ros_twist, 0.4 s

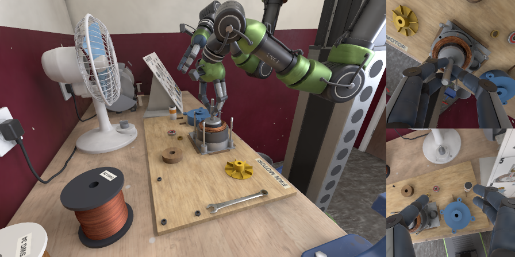R 535 -113 229, 57 -1 -82, -18 -98 -11, 75, tips 0 -47 145, 12 45 146, -12 46 146. L 503 80 128, -5 10 -99, 44 -89 -11, 0, tips 0 7 144, 12 -11 147, -12 4 141. Base. Camera 721 562 322, -27 -86 -44, -95 32 -3

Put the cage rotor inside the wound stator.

right_twist: {linear: {x: 0.000, y: 0.000, z: 0.000}, angular: {x: 0.00, y: 0.00, z: 0.00}}
right_gripper: {position: 0.076}
right_thumb: {thumb_x: 0.000, thumb_y: 0.000, thumb_z: 0.000}
right_index: {index_x: 0.000, index_y: 0.000, index_z: 0.000}
right_middle: {middle_x: 0.000, middle_y: 0.000, middle_z: 0.000}
left_twist: {linear: {x: 0.000, y: 0.000, z: -0.022}, angular: {x: 0.00, y: 0.00, z: 0.00}}
left_gripper: {position: 0.000}
left_thumb: {thumb_x: 0.000, thumb_y: 0.000, thumb_z: 0.000}
left_index: {index_x: 0.000, index_y: 0.000, index_z: 0.000}
left_middle: {middle_x: 0.000, middle_y: 0.000, middle_z: 0.000}
cmd_vel: {linear: {x: 0.000, y: 0.000}, angular: {z: 0.000}}
